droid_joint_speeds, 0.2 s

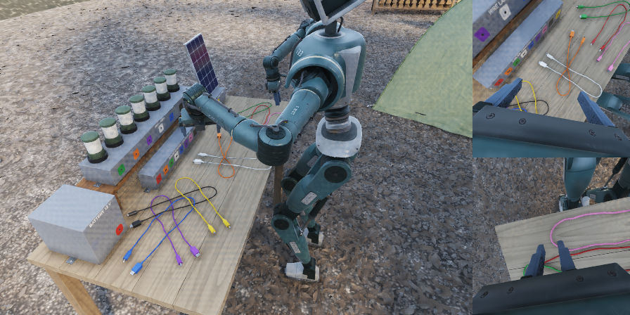R joints 77 74 -105 133 79 -79 -120, 252 -275 69, -21 0 -98, -1 100 0, 26. L joints 54 80 -48 113 103 -76 -36, 419 310 225, 20 -43 -88, -91 -42 0, 110. Torso joints 419. Base. Camera -7 1156 813, 27 -75 -61, -95 -30 -5

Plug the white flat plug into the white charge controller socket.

[0.04, 0.01, 0.04, 0.01, 0.06, -0.05, -0.01, 0.77, 0.00, 0.00, 0.00, 0.00, 0.00, 0.00, 0.00, 0.00, 0.000, 0.000, 0.000, 0.00]
